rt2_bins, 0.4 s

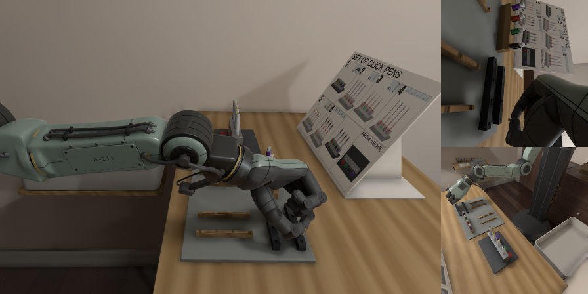R 789 -202 868, 46 -54 -70, 81 58 8, 0, tips 22 46 129, 25 63 131, 8 52 86, -14 49 76. Camera 544 -578 1225, 20 88 -43, 98 -21 3

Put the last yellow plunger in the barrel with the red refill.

0 128 127 146 128 128 128 254 128 128 128 128 128 128 128 128 128 128 128 128
